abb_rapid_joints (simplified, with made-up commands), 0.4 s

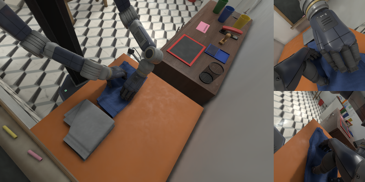R joints -64 19 40 79 24 -81 -84, 356 111 17, 12 5 -99, -27 96 2, 77, tips 14 1 124, 21 93 126, 4 92 126, -12 89 121, -27 88 109. L joints 52 29 -67 78 63 -77 -65, 442 135 18, -8 -4 -100, -26 96 -2, 85, tips 15 7 123, 21 -93 125, 4 -93 125, -13 -93 122, -28 -94 107. Torso joints 591. Camera 685 -80 625, -31 36 -88, 60 79 12
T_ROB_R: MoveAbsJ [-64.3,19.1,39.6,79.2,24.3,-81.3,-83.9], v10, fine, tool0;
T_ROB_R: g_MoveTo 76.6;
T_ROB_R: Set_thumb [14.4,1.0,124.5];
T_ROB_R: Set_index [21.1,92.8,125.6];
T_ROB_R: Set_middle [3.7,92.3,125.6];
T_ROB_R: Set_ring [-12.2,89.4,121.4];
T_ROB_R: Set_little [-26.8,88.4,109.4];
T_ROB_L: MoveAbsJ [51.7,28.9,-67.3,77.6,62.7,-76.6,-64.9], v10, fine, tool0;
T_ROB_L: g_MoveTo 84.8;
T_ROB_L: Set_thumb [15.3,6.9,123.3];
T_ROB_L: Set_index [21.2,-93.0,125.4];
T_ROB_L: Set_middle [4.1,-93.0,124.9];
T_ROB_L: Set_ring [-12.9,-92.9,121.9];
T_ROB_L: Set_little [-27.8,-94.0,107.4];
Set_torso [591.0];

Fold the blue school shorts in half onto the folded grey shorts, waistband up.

T_ROB_R: MoveAbsJ [-64.2,19.1,39.7,78.7,24.4,-81.1,-84.2], v10, fine, tool0;
T_ROB_R: g_MoveTo 48.1;
T_ROB_R: Set_thumb [15.0,15.1,125.1];
T_ROB_R: Set_index [21.0,84.8,125.9];
T_ROB_R: Set_middle [3.8,86.7,125.5];
T_ROB_R: Set_ring [-12.2,85.4,121.5];
T_ROB_R: Set_little [-27.7,86.9,109.4];
T_ROB_L: MoveAbsJ [51.6,28.8,-67.2,77.1,62.9,-76.5,-65.3], v10, fine, tool0;
T_ROB_L: g_MoveTo 36.6;
T_ROB_L: Set_thumb [16.7,-34.3,121.8];
T_ROB_L: Set_index [20.1,-73.7,125.0];
T_ROB_L: Set_middle [4.0,-81.8,124.0];
T_ROB_L: Set_ring [-12.9,-87.0,121.9];
T_ROB_L: Set_little [-27.8,-88.1,109.2];
